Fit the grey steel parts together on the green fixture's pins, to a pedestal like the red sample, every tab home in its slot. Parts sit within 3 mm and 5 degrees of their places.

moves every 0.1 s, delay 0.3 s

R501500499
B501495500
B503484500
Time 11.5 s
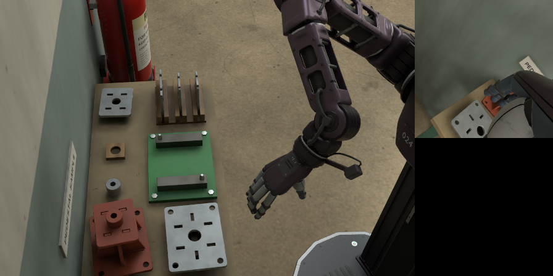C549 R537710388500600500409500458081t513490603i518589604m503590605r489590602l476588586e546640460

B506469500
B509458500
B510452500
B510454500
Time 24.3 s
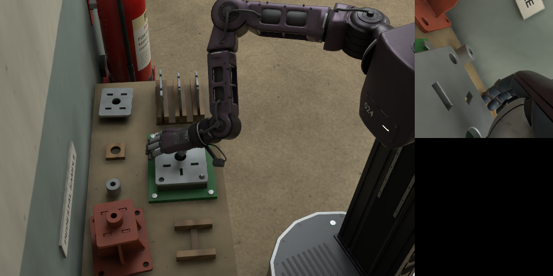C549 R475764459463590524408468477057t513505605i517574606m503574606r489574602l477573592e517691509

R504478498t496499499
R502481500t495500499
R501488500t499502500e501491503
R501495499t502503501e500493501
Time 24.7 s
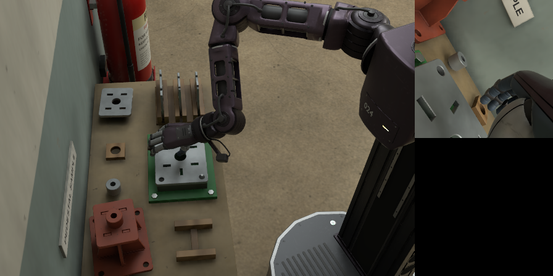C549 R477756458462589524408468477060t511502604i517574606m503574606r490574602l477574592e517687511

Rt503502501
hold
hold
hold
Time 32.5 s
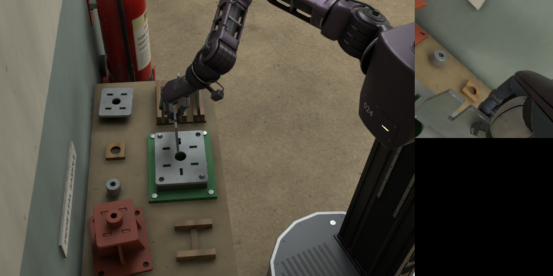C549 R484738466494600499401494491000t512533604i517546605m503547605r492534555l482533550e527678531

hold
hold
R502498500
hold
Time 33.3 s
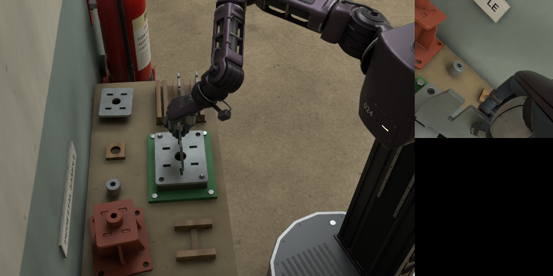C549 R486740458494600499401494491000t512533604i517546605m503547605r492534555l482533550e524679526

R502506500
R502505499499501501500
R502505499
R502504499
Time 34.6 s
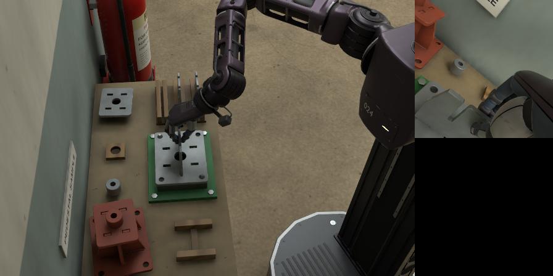C549 R486745458490599494401490494002t512532604i517547605m503547605r492534555l482533550e524682526

Rt500492500i502508500m501507500
R501499499t500494500i503505500m502504500
R502498499
R501492499
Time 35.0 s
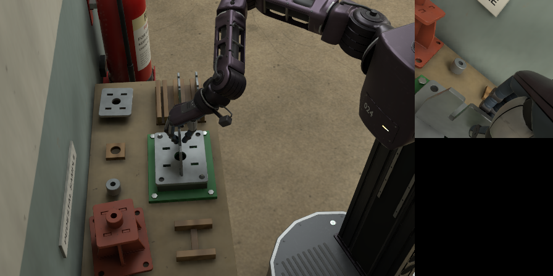C549 R486745458491599494401490494013t512527604i516552605m503554605r492534555l482533550e524682526

R501484500i501500500
R502479505501500500500e505488507
R503477512502500500500
R505483529504500499500
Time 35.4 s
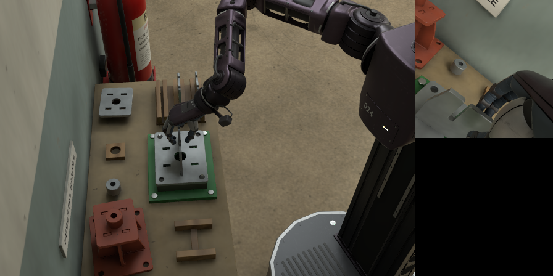C549 R486743458490599494401490494020t512523604i519556605m505556605r492534555l482533550e524681527

R507491546506499498500
R508497555507499498500
R509498557507499498500
R509499556507500498500
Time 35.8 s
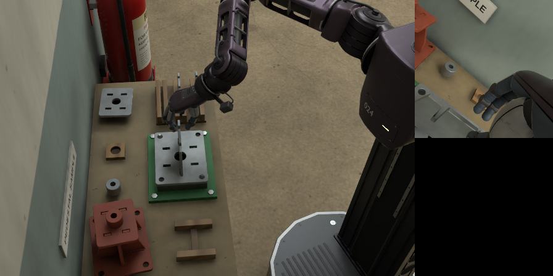C549 R487736466491600498401491494020t512523604i520556605m505556605r492534555l482533550e531679536

R508499556507500498500
R508501555507500498500
R508503554507499498500
R507507548507499498500
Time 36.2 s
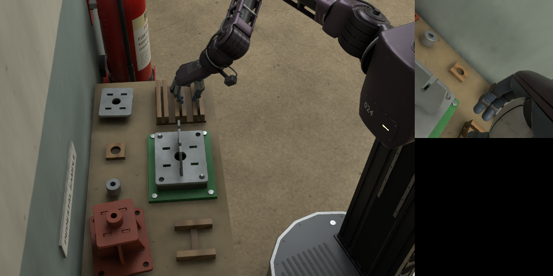C549 R491735490494600507400495492020t512523604i520556605m505556605r492534555l482533550e547685552

R506510542506500498500e531515513
R504510531505500499500e523512509
R503509520503500499500e515508505
R501506510e507503502
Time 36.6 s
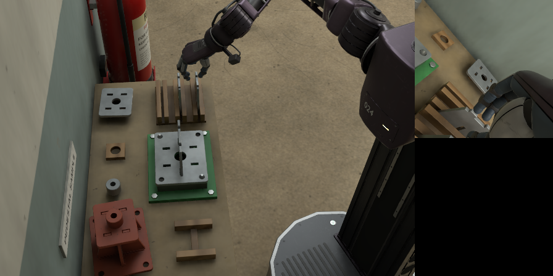C549 R494737512497599516400499490020t512523604i520556605m505556605r492534555l482533550e563691560

R500501503501500500500e503502501
hold
R500499498
hold
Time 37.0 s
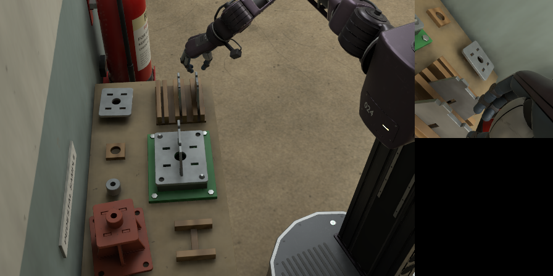C549 R495741520498598519400500490020t512523604i520556605m505556605r492534555l482533550e567693562

R500504499
R500511500
R499516500
R500518499
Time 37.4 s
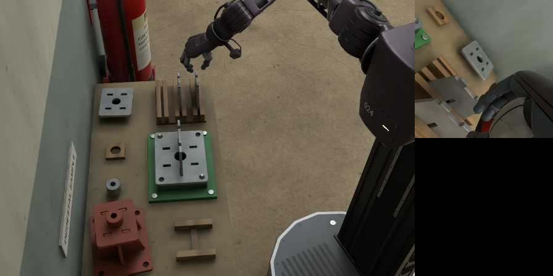C549 R495740519498598520400500490020t512523604i520556605m505556605r492534555l482533550e567694562

R500516499
R501515499
R501511499
hold
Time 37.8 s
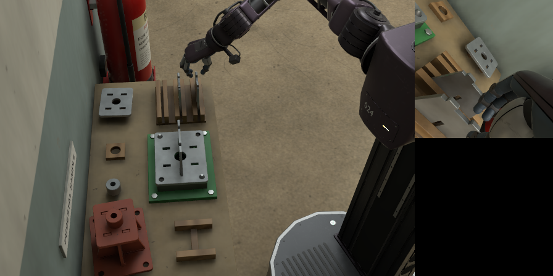C549 R495747520498598520400500490020t512523604i520556605m505556605r492534555l482533550e566693561

hold
hold
hold
hold
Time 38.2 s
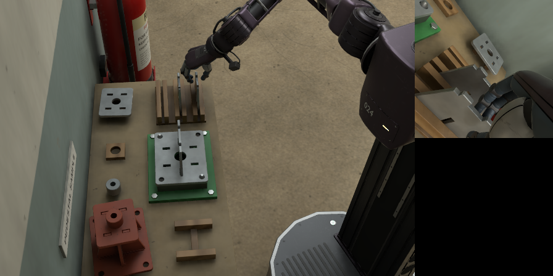C549 R495751520498598520400500490020t512523604i520556605m505556605r492534555l482533550e565693561

R499499499
hold
hold
R500500499
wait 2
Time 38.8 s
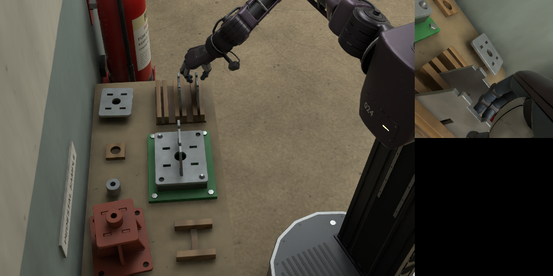C549 R495750520498598520400500490020t512523604i520556605m505556605r492534555l482533550e565693561

Rt502513499i498491499m498492500
Rt503521496i497484494
Rt503519496i498484494
Rt503516495i499485493
Rt504524489i499485492
Rt504528486m501497499
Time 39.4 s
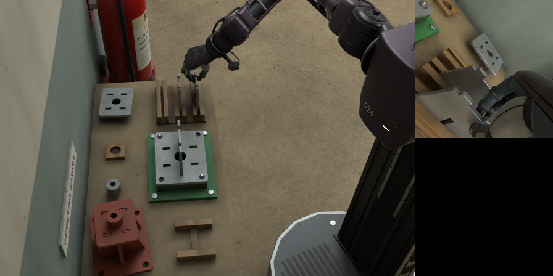C549 R495751520498598520400500490002t514534604i518547603m503549606r492534555l482533550e565693561

Ri495485492
Rm501495498
R500500499500500500500t502526487i493483491m500494498
Rm500494497
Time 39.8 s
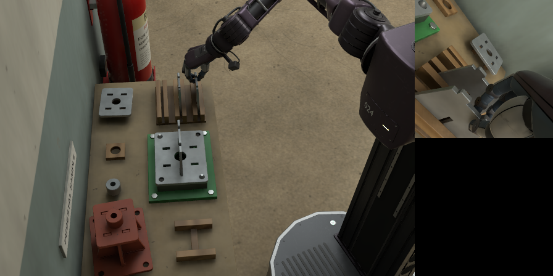C549 R495750520498598520400500491001t516535604i523547603m504549606r492534555l482533550e565693561

R500500499
Rm499498498
Rm499496498
Rm500494497
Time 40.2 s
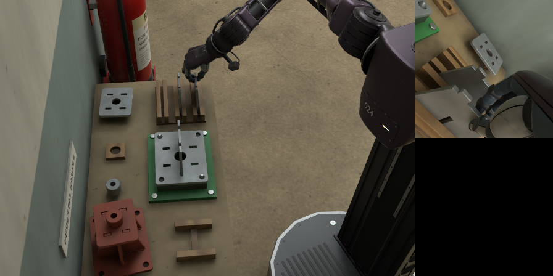C549 R495750520498598520400500491000t515536604i519549604m504549606r492534555l482533550e565693561

R500498499m501492497
R500491499m502490496
R500481499m502489495
R501470498
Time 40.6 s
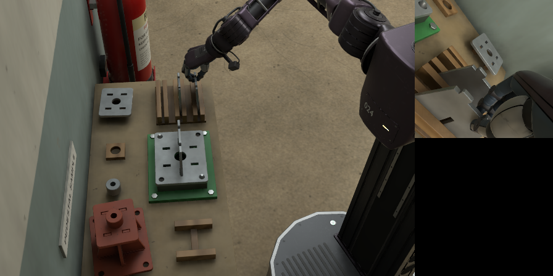C549 R495750520498598520400500491001t514536604i519549604m503550606r492534555l482533550e565693561

R500461496500499500500
R499461488499493499500m497498500
R497466479499486499500
R496473472499482498500m497497499
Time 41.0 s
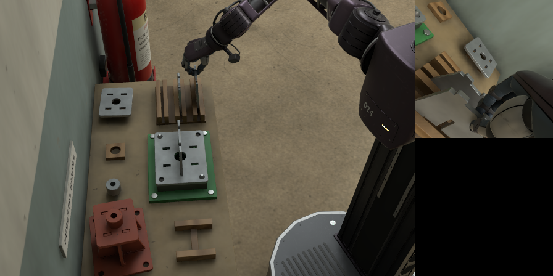C549 R495740520498598520400500490000t515536604i519549604m505549605r492534555l482533550e566693562

R495476469499480498500m499494498
R496478469498480498500m501493496
R496478469498479498500m503491495
R496478469498479498500
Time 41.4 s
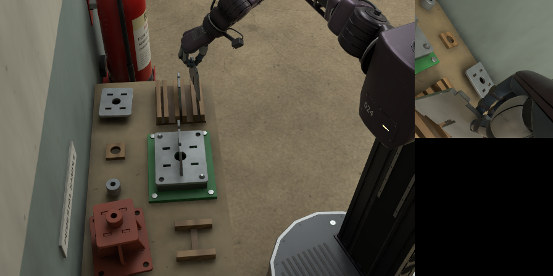C549 R493729510496598518405502468001t514536604i519549604m501550606r492534555l482533550e561690560

R496479469498480498500
R496482469498480498500
R496484470498480498500
R496487470498480498500
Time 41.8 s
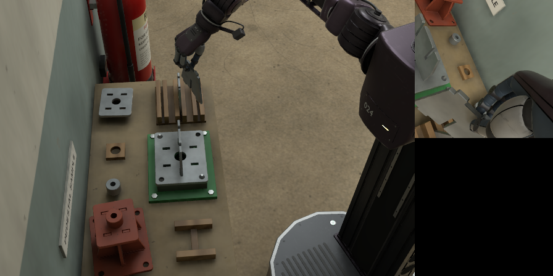C549 R491720498495599514418504442000t515536604i519549604m503549605r492534555l482533550e554686556

R496489469498480498500e481487485
R496492469498479498500e481486484
R496494469498479498500
R496497470498480498500
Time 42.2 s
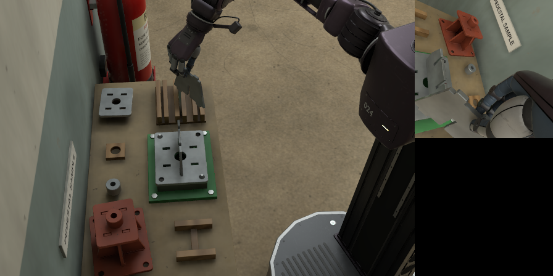C549 R489715486494599510438504422000t515536604i519549604m503549605r492534555l482533550e546681551

R496498470498480498500
R496499469498480498500
R496499469498479498500
R496499470499479498500
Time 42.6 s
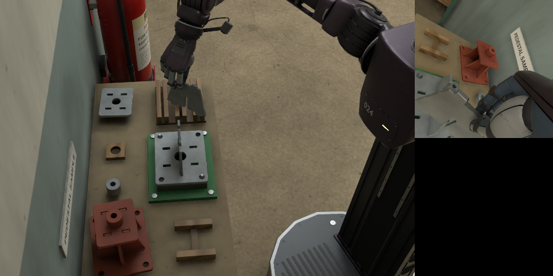C549 R486714473495600506463504407000t515536604i519549604m503549605r492534555l482533550e538677543

R496499470499480498500
R497503471498481498500
R497506473498482498500e483499471
R498508478499485499500
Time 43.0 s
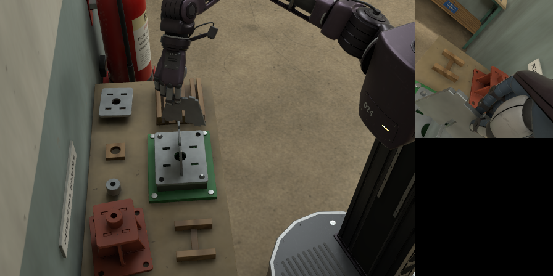C549 R484715461497600503492503400000t515536604i519549604m503549605r492534555l482533550e529675532

R499507484499490499500
R501505492499495499500
hold
hold
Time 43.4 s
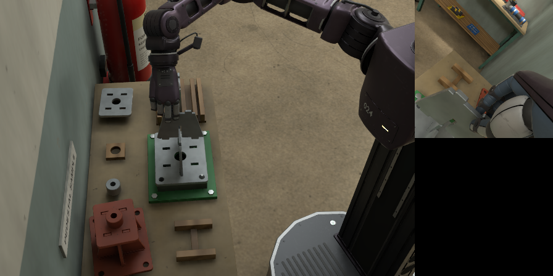C549 R482718452499600500513501401000t515536604i519549604m503549605r492534555l482533550e523676522

hold
hold
hold
hold
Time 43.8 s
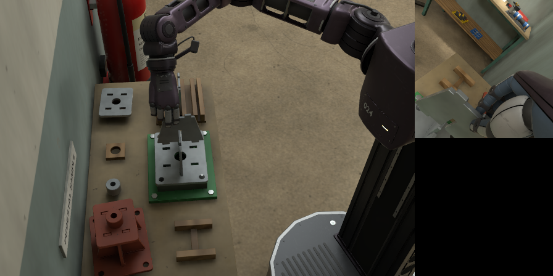C549 R482719451499600500514500401000t515536604i519549604m503549605r492534555l482533550e522676522

R503498500
hold
hold
hold
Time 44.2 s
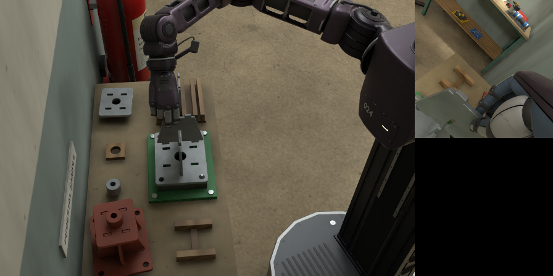C549 R482719451499600500514500401000t515536604i519549604m503549605r492534555l482533550e522676522

R501501500501499501500
R501505501
R501507501502500501500
R500507500
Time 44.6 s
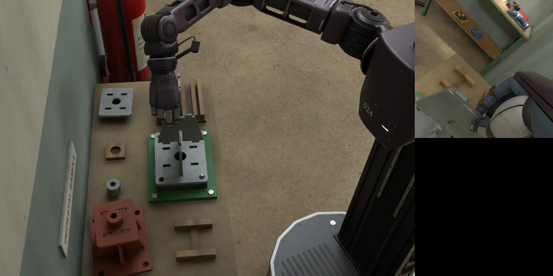C549 R482719451499600500514500401000t515536604i519549604m503549605r492534555l482533550e522676522

R501507499
R502508500
R502509500
R502510500
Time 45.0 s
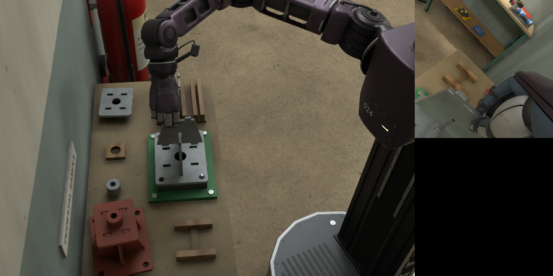C549 R482723452498600502514502401000t515536604i519549604m503549605r492534555l482533550e522677522

R501512499
R502515499
R502516499
R502516500
